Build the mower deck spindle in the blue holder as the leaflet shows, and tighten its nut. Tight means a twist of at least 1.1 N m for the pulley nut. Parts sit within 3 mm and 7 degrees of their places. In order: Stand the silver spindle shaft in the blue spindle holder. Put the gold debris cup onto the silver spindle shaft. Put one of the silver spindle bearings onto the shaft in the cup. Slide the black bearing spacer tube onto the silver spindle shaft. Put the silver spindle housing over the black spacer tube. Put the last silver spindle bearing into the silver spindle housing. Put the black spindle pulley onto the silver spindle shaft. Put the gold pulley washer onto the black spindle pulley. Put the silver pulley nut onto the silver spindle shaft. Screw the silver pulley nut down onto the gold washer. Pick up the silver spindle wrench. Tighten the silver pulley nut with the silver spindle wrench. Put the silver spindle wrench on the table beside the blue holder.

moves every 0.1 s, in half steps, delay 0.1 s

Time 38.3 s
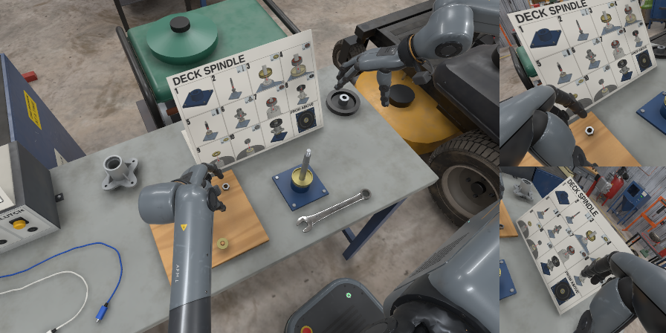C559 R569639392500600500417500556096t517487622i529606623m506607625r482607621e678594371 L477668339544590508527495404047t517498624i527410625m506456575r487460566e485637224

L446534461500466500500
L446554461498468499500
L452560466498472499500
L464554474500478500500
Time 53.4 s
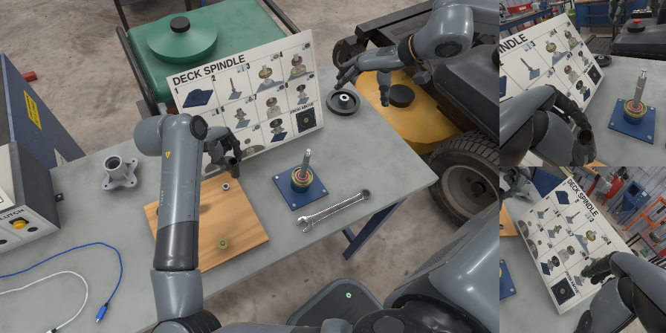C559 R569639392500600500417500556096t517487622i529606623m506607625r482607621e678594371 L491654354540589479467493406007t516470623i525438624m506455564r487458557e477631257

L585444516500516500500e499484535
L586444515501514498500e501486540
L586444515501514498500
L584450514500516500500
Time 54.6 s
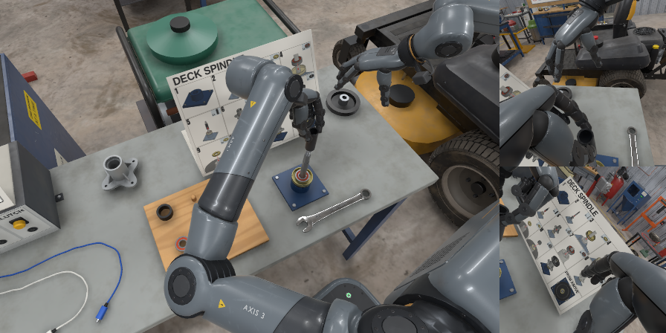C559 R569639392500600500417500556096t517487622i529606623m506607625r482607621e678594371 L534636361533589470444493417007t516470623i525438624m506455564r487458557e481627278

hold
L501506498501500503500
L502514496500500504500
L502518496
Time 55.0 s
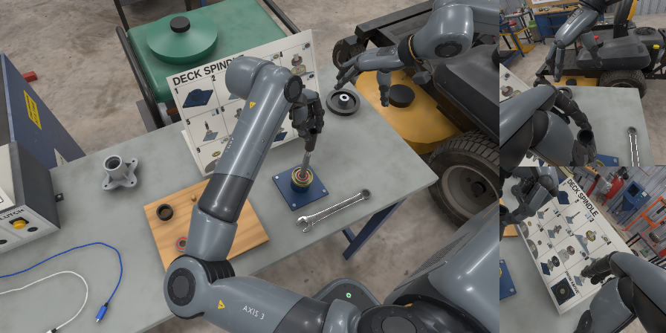C559 R569639392500600500417500556096t517487622i529606623m506607625r482607621e678594371 L534637361532590470444492417007t516470623i525438624m506455564r487458557e481627277

L501518498
L500524500
L500528500
L499536497t505486496i499515495r500499499
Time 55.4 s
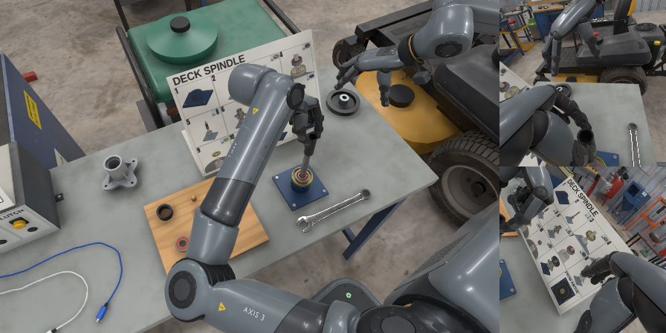C559 R569639392500600500417500556096t517487622i529606623m506607625r482607621e678594371 L534641361532590470444492417007t516470623i525438624m506455564r487458557e481629276

L501542498
L501548498
L501552498
L501554498
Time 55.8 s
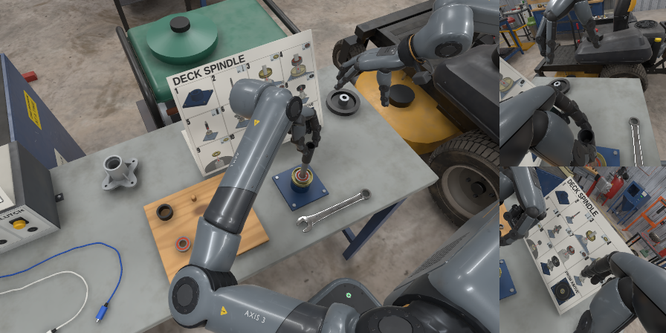C559 R569639392500600500417500556096t517487622i529606623m506607625r482607621e678594371 L534650361532590470444492417007t517470623i525438625m506455564r486457556e482633274

L500554500
L501552498
L501548498
L501538498
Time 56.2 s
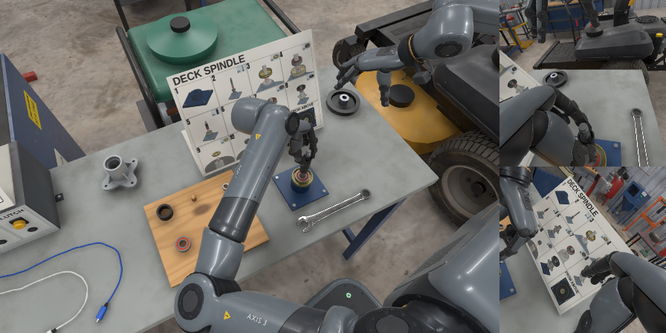C559 R569639392500600500417500556096t517487622i529606623m506607625r482607621e678594371 L534664361532590470444492417007t517470623i525438625m506455564r486457556e484638271

L501524498
L501512498
hold
hold
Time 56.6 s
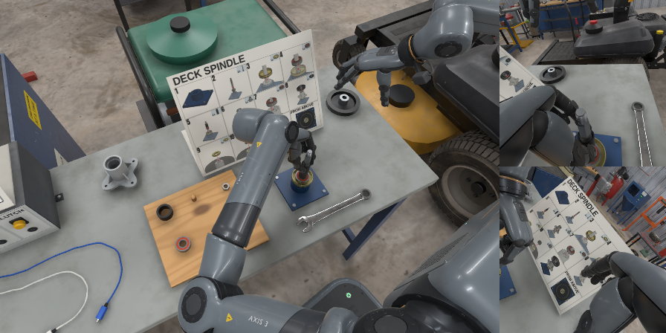C559 R569639392500600500417500556096t517487622i529606623m506607625r482607621e678594371 L534668361532590470445492417007t517470623i525438625m506455564r486457556e485639271

hold
L501500498t501493498i499508497
Lt501500500i500501500
Lt500501500i500499500
Lt500501500i500498500
Lt500502500i500498500
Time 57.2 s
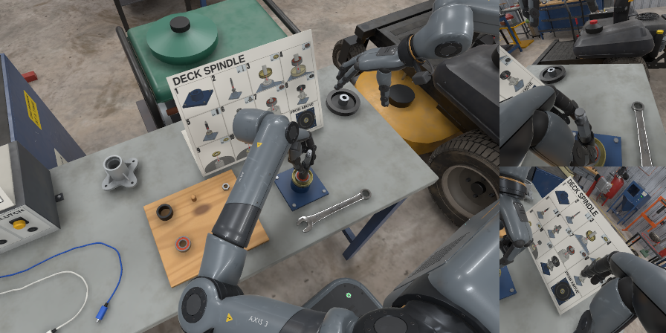C559 R569639392500600500417500556096t517487622i529606623m506607625r482607621e678594371 L535669360532590470445492417009t517472623i525437625m506455564r486457556e485640271

Lt500503500i500497500
Lt500508500i501491500m500501504r500501504
Lt500508500m500500506r500503506
Lm500500506r500503507
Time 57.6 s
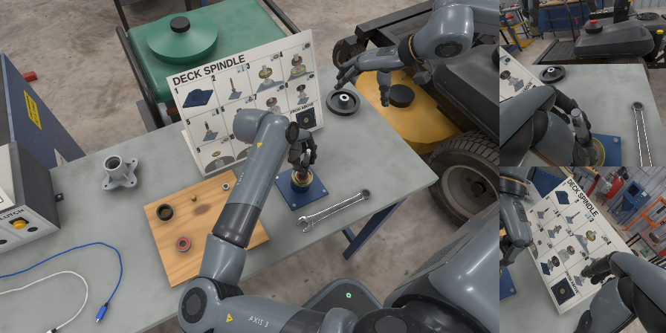C559 R569639392500600500417500556096t517487622i529606623m506607625r482607621e678594371 L535669360532590470445492417015t517476623i525432625m506455565r486457557e485640271

Li500498500m500500506r500501505
Li500499500m500501505r500500504
hold
L485496508m500500502
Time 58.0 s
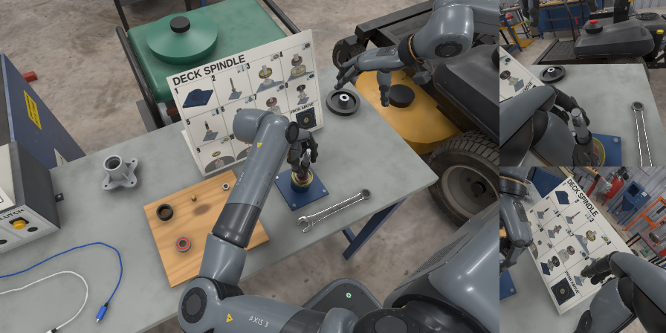C559 R569639392500600500417500556096t517487622i529606623m506607625r482607621e678594371 L535669360532590470445492417023t517481623i526426625m506456573r487460565e485639271

L463486522r500500501
L441484525499494502500
L423490517501482503500
L412496507503472504500
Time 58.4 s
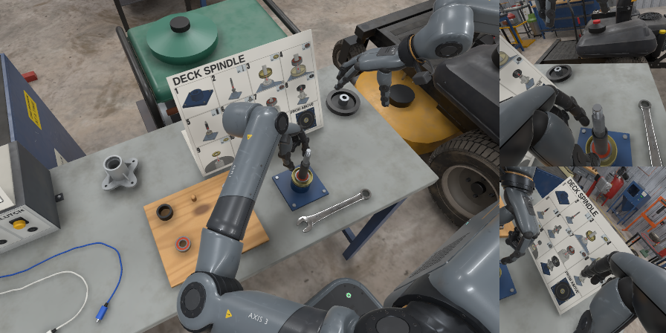C559 R569639392500600500417500556096t517487622i529606623m506607625r482607621e678594371 L527666364532590470446491416024t517481623i526426625m506456575r487460567e484637273

L408500498502466505500
L406502493500462504500
L408502494500462504500
L407502495501464507500
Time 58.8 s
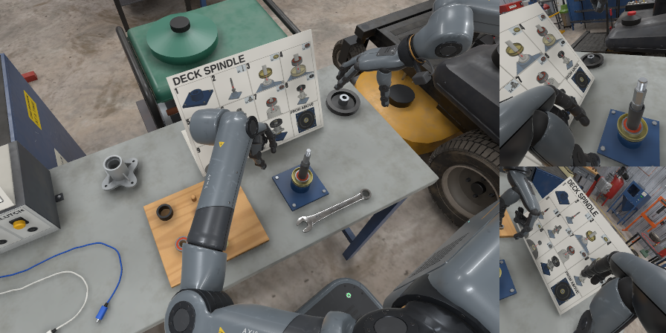C559 R569639392500600500417500556096t517487622i529606623m506607625r482607621e678594371 L507666365536591479469491405024t517481623i526426625m506456575r487460567e480635265

L407504495501464507500
L409504496502464505500
L410504494500464504500e492486474
L407502495500464504500
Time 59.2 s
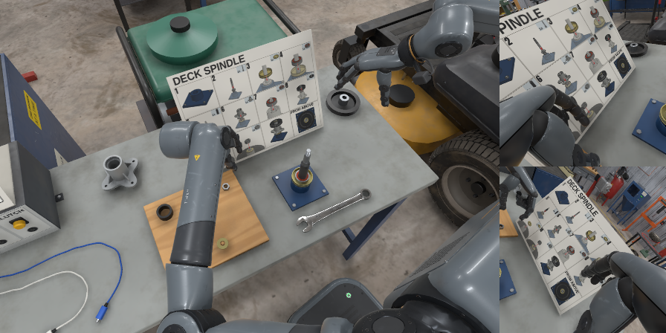C559 R569639392500600500417500556096t517487622i529606623m506607625r482607621e678594371 L487667364536593490496491401024t517481623i526426625m506456575r487460567e478634257

L409502496502464505500
L410504494501464507500
L410504494501462507500
L410502494501462507500
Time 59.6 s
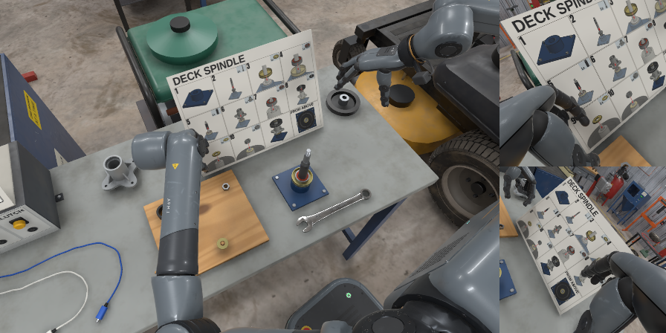C559 R569639392500600500417500556096t517487622i529606623m506607625r482607621e678593371 L466667364534594500524491403024t517481623i526426625m506456575r487460567e477631254

L410502494501464507500
L409502496502464505500
L410504497502464505500
L410502497501464507500
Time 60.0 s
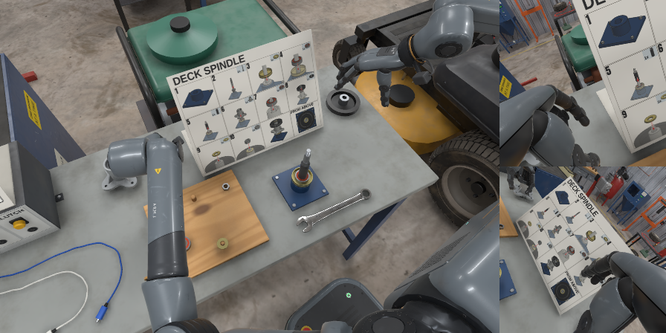C559 R569639392500600500417500556096t517487622i529606623m506607625r482607621e678593371 L446668363530595510551493414024t517481623i526426625m506456575r487460567e477630254

L410502497499464506500
L410502497499464506500
L410502497501464507500
L412502498501464507500
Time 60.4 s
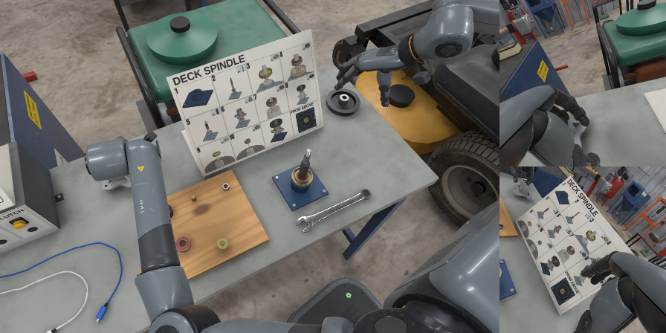C559 R569639392500600500417500556096t517487622i529606623m506607625r482607621e678593371 L425669362523596517572495431024t517481623i526426625m506456575r487460567e477629259

L414500499501464507500
L426500498501468507500
L445500498499476506500
L467500500500486504500
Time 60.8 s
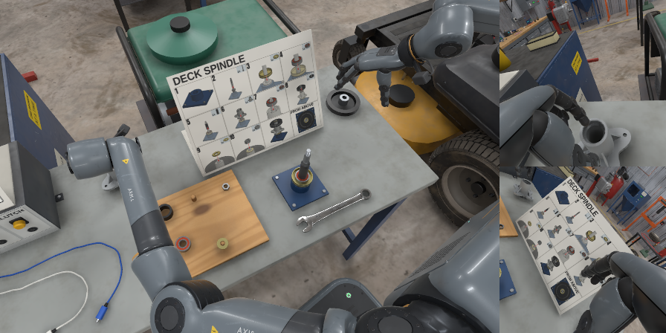C559 R569639392500600500417500556096t517487622i529606623m506607625r482607621e678593371 L406669362514596523588498452024t517481623i526426625m506456575r487460567e477627268

L486498502
hold
hold
hold
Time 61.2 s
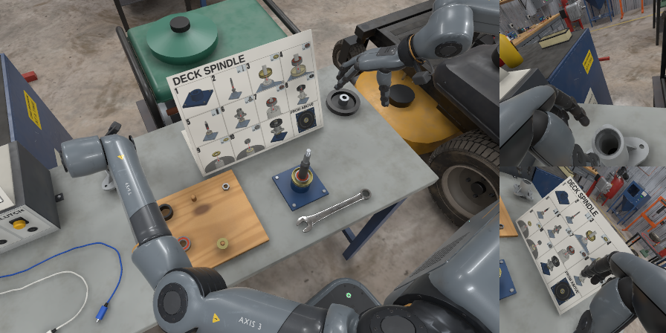C559 R569639392500600500417500556096t517487622i529606623m506607625r482607621e678593371 L402669362511597523591500458024t517481623i526426625m506456575r487460567e478626272

L502500501
hold
Lt500503501i500495501m500500504
Lt499513502i501487502m500495522
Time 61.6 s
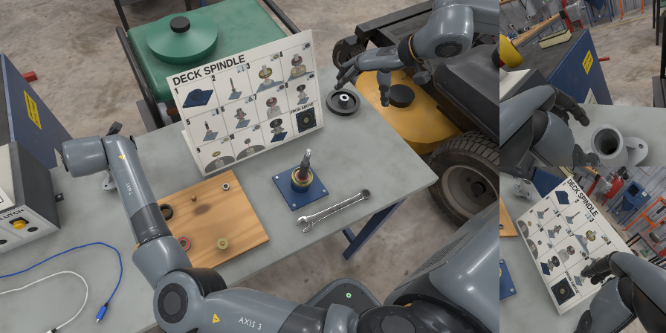C559 R569639392500600500417500556096t517487622i529606623m506607625r482607621e678593371 L402669362511597523591500458025t517482624i526425625m506456576r487460567e478626272

Lt500523500i502476500m500472542
Lt500525497i502477498m500448541
Lt500518497m500449524
Lt500510498i501491498m500465506
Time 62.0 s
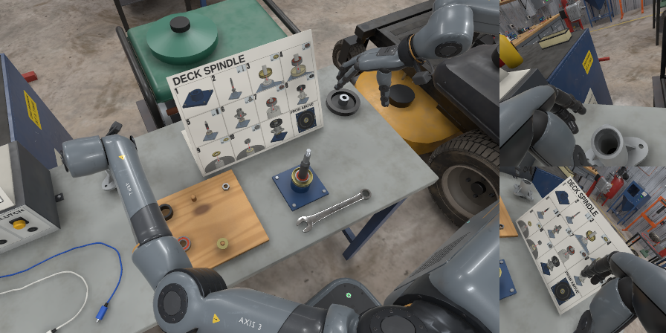C559 R569639392500600500417500556096t517487622i529606623m506607625r482607621e678593371 L402669362511597523591500458081t517506623i528400625m506418623r487460567e478626272

Lm500484500
hold
L502502501t500498501i499507501m500504500
L507514512500498500500t500492502i499509501m500511500
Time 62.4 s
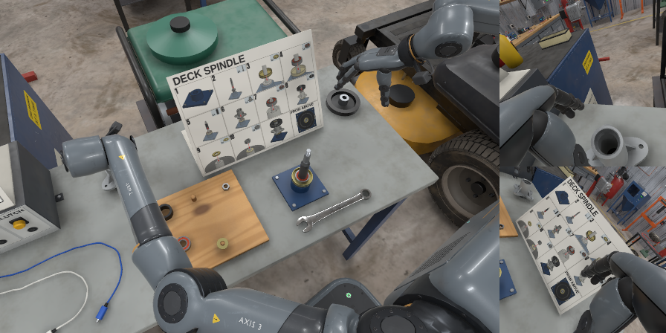C559 R569639392500600500417500556096t517487622i529606623m506607625r482607621e678593371 L402669362511597523591500458096t517513622i529396624m506395624r487460567e478626272

L514526527t500488502i499507501m500512500
L515528529500498500500t500494501i499506500m500505500
L514528522m500503500
L507526512
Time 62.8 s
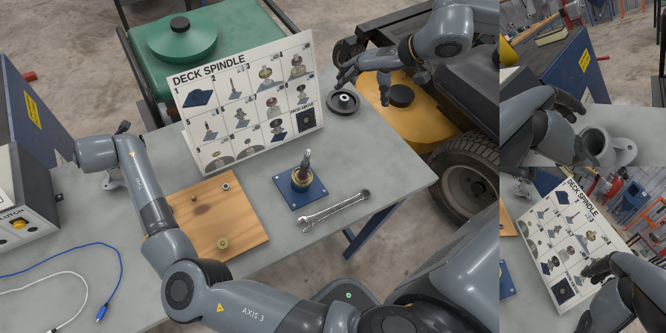C559 R569639392500600500417500556096t517487622i529606623m506607625r482607621e678593371 L404675367511597524591500459081t517504624i528405625m506405624r487460567e480627276

L503522504
L501512498t500498499
Lt500496500
L500500500t500499500i500501500m500501500
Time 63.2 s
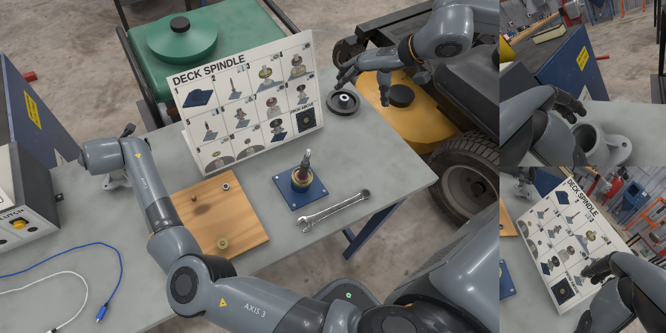C559 R569639392500600500417500556096t517487622i529606623m506607625r482607621e678593371 L405679368511597524591500459079t517502624i528407625m506407624r487460567e481628278

Lt500495501i500503500m500503500r500500499
Lt500496500r500499500
Li499506500m500505500r500500501
Lm500505500r500500501
Lt500497499i499505500m500505500
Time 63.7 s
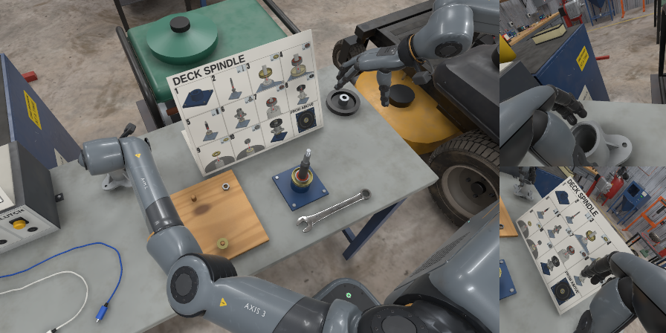C559 R569639392500600500417500556096t517487622i529606623m506607625r482607621e678593371 L405679368511597524591500459070t517497624i527411625m506410624r487459567e481628278

Li499505500m500505500
Lt500496500i499505500m500505500
Lt500494500i500505500m500505500
Lt500494500i500505500m500505500
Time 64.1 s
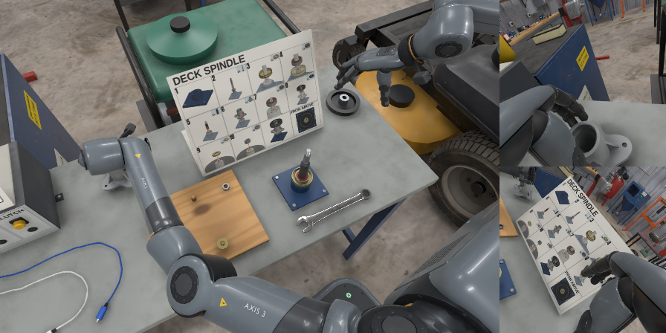C559 R569639392500600500417500556096t517487622i529606623m506607625r482607621e678593371 L405679368511597524591500459058t517493623i527418625m506418624r487460567e481628278

Lt500495500i500505500m500505500
Lt500495500i500505500m500505500
Lt500495500i500499500m500499500
Lt499500500i500499500m500498500
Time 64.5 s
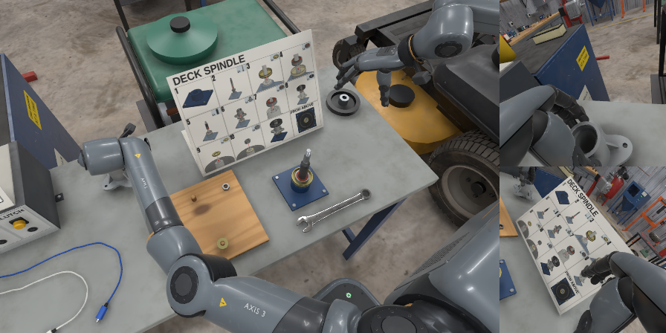C559 R569639392500600500417500556096t517487622i529606623m506607625r482607621e678593371 L405679368511597524591500459047t517487623i526423625m506423625r487460567e481628278

Lt500489499i500506499m500506498r500500498
Lt501477496i499513498m500513497r500500497
L500498500t503469493i499517497m500517496r500500497
L500478500m500515496r500500497e492490489
L503458499t503468492i499516497m500516496r500500497
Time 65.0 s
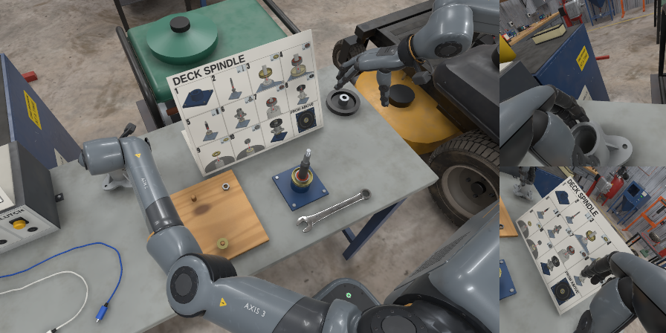C559 R569639392500600500417500556096t517487622i529606623m506607625r482607621e678593371 L405678368511597523591499459043t516484623i526425624m506424624r487460564e481628278

L512442499502506501500r500500497
L528438498500514500500r500500497
L551436496500522500500
L571438496501532498500r500499497
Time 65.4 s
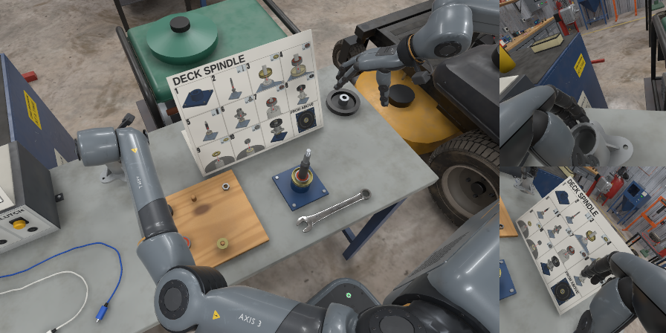C559 R569639392500600500417500556096t517487622i529606623m506607625r482607621e678594371 L409667368512597523588500453043t515484623i526425625m506424625r487460560e478626273

L578438495501536498500
L580434494501536498500
L582434495499538497500t505469492r500499499
L581434497499538497500
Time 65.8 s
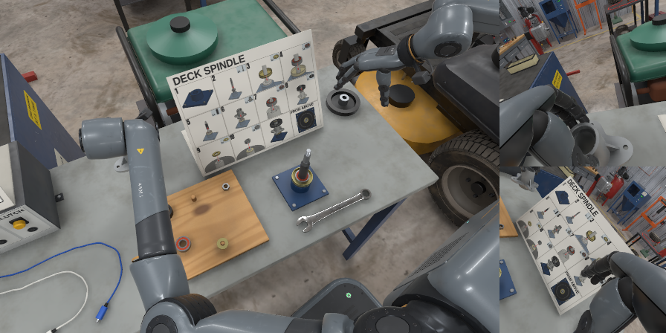C559 R569639392500600500417500556096t517487622i529606623m506607625r482607621e678594371 L427653366517597519573501432042t515484623i526425625m506424625r487459558e475625261

L581438497499536497500e491478478
L581446497499536497500
L580456496501538498500
L577468497501538498500
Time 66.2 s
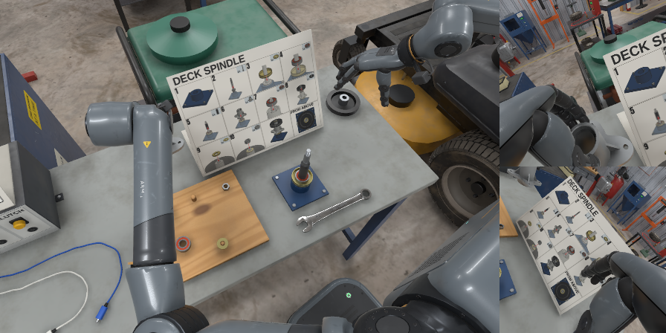C559 R569639392500600500417500556096t517487622i529606623m506607625r482607621e678594371 L445642365522597513551500414042t516484623i526425625m506424625r487458557e473622256

L577478497501538498500
L580482496501536498500
L581486497499536497500
L581486497499538497500
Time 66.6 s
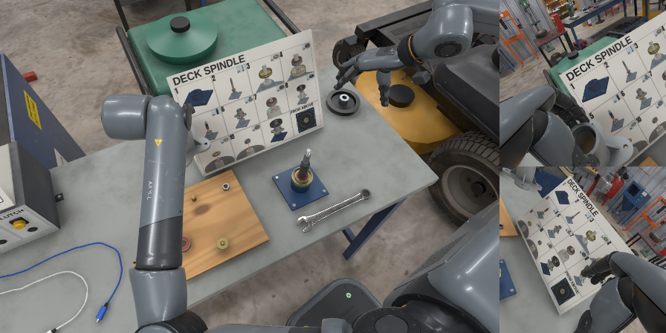C559 R569639392500600500417500556096t517487622i529606623m506607625r482607621e678594371 L462638364525597507526500403042t516484623i526425625m506424625r487458557e473622254

L581484497501538498500
L581484497501536498500
L576484499500536500500
L570482498500536500500
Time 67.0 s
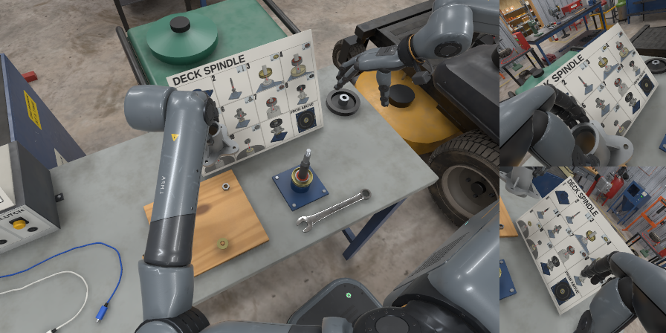C559 R569639392500600500417500556096t517487622i529606623m506607625r482607621e678594371 L480635363526597500498500400042t516484623i526425625m506424625r487458557e474622256

L565482498499536497500
L563482499499536497500
L561482498500536500500
L562480496500536500500
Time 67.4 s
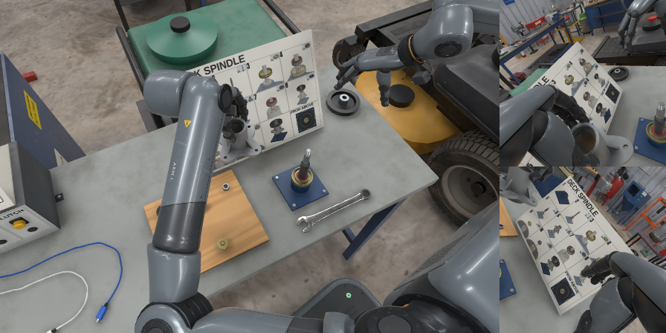C559 R569639392500600500417500556096t517487622i529606623m506607625r482607621e678594371 L494632363525597492470500405042t516484623i526425625m506424625r487458557e474622261

L562480496500536500500
L561482498500536500500
L563486497498536499500
L563490497498534499500
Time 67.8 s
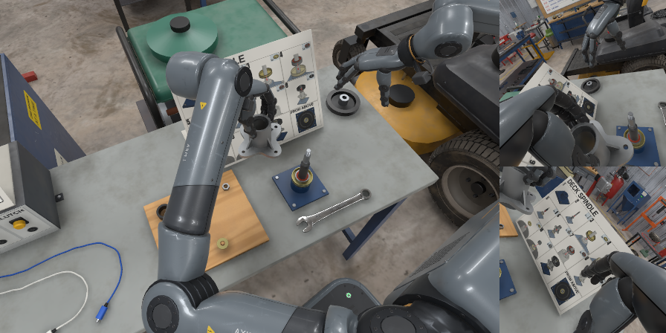C559 R569639392500600500417500556096t517487622i529606623m506607625r482607621e678594371 L507629362521597486445500416042t516484623i526425625m506424625r487458557e476622269

L566494496501526498500
L569498495501520498500
L571502494500518500500
L569504495500518500500
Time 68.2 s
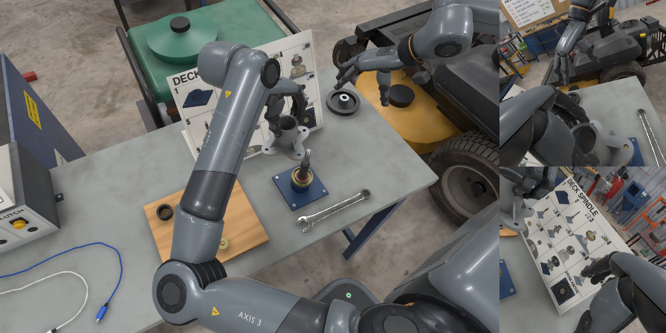C559 R569639392500600500417500556096t517487622i529606623m506607625r482607621e678594371 L522629361518597482430500429042t516484623i526425625m506424625r487458557e478622276

L563506497500516500500e509500522
L555504497500514500500
L532500498
hold
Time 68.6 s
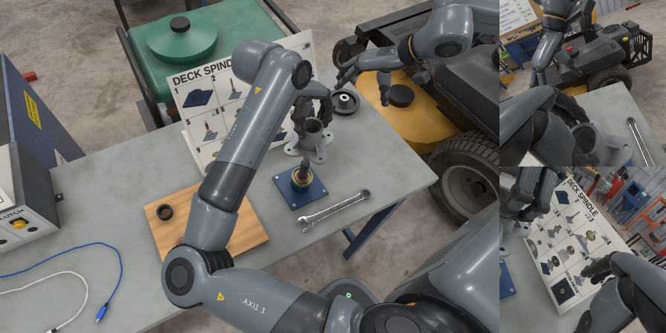C559 R569639392500600500417500556096t517487622i529606623m506607625r482607621e678594371 L535630360516597480422500437042t516484623i526425625m506424625r487458557e480623281

hold
hold
L499506497504492500500
L502518496507488503500
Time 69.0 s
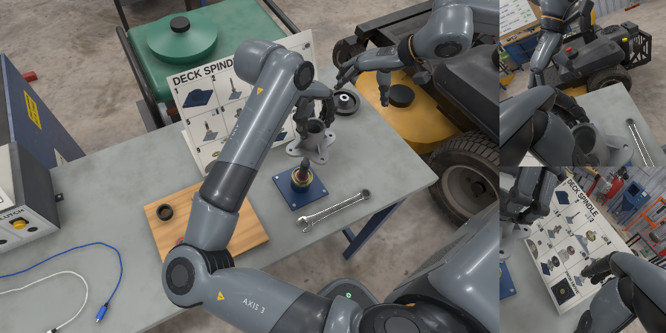C559 R569639392500600500417500556096t517487622i529606623m506607625r482607621e678594371 L535631360516597481423500437042t516484623i526425625m506424625r487458557e481623281

L503528495505492503500
L500534496504496502500
L501544498
L500552500
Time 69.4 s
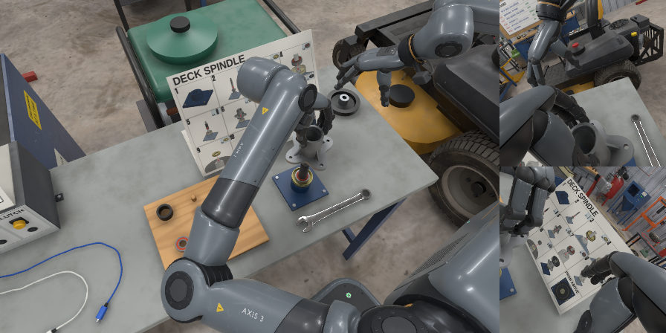C559 R569639392500600500417500556096t517487622i529606623m506607625r482607621e678594371 L535638359515598485427501432042t516484623i526425625m506424625r487458557e480627276

L500556500
L501554498
L502554496
L502552496
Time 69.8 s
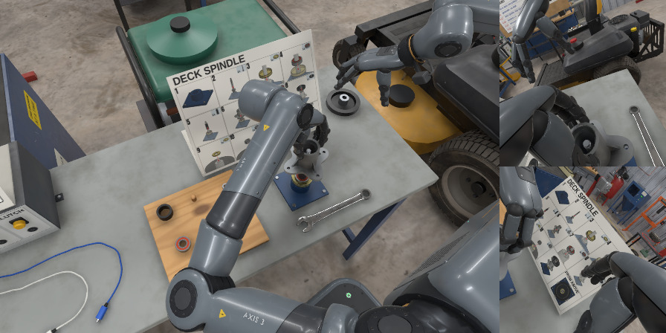C559 R569639392500600500417500556096t517487622i529606623m506607625r482607621e678594371 L535651360516598485427501432042t516484623i526425625m506424625r487458557e481632273

L501548498
L500542500
L500522500
L501504498
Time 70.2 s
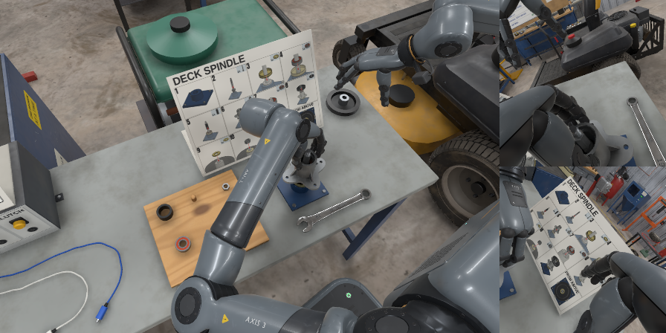C559 R569639392500600500417500556096t517487622i529606623m506607625r482607621e678594371 L535661359516598485427501432042t516484623i526425625m506424625r487458557e482636270

hold
hold
hold
L501500503501502503500
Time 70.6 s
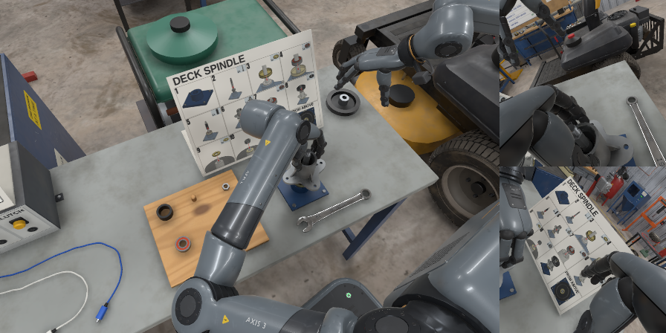C559 R569639392500600500417500556096t517487622i529606623m506607625r482607621e678594371 L535661359516598485427501432042t516484623i526425625m506424625r487458557e483637270

L503504504502502505500
L502504501502500505500
L501506498
L501508498
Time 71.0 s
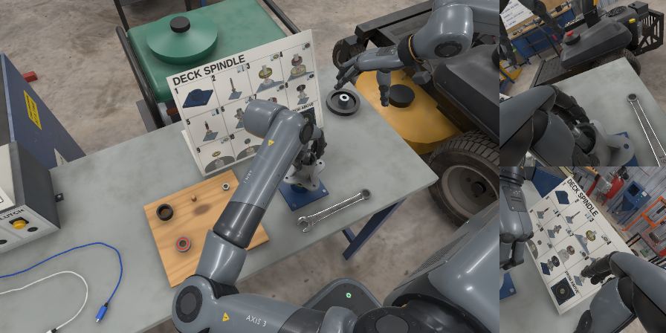C559 R569639392500600500417500556096t517487622i529606623m506607625r482607621e678594371 L535663360513598486426500432042t516484623i526425625m506424625r487458557e483637270

L500508500
L500506500
L500506500
hold
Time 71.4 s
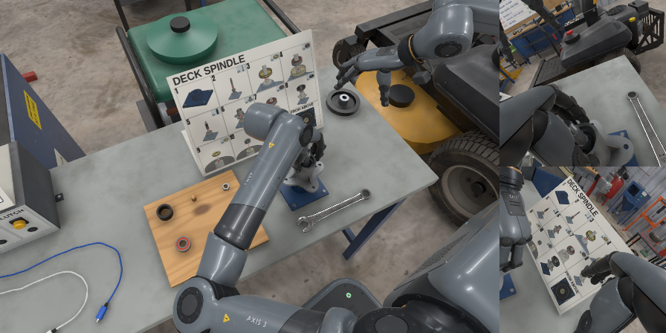C559 R569639392500600500417500556096t517487622i529606623m506607625r482607621e678594371 L535665360513598486426500432042t516484623i526425625m506424625r487458557e483637270

hold
hold
L501500498t504476495i499512498m500513496
Lt501492499i500504499m500504499
Lt500501500i500499500m500499500
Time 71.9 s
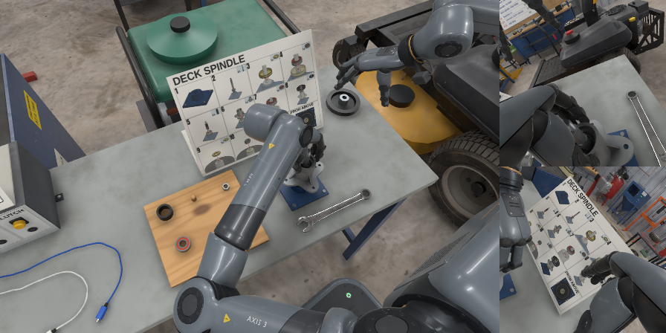C559 R569639392500600500417500556096t517487622i529606623m506607625r482607621e678594371 L535665360513598486426500432042t517484623i526425625m506424625r487458557e483638270

Li500499500m500499500
L500500500t500501500i500498500m500498500
Lt500501500i500498500m500498500
Lt500505500i501495500m500495500r500501501
Lt500510500i501490500m500490500r500501505
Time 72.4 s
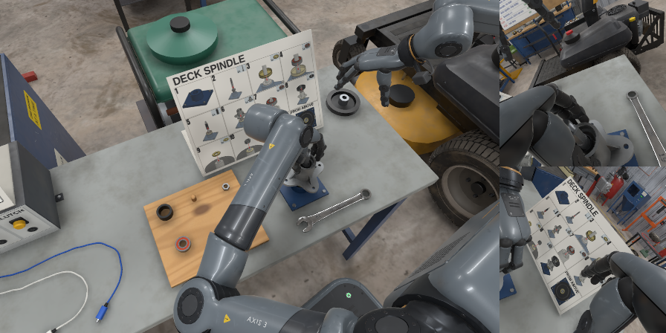C559 R569639392500600500417500556096t517487622i529606623m506607625r482607621e678594371 L535665360513598486426500432048t517487624i526423625m506421625r487458557e483638270

Lt500508500i501491500m500492500r500501505
Lt500504500r500501506
Lr500501505
hold
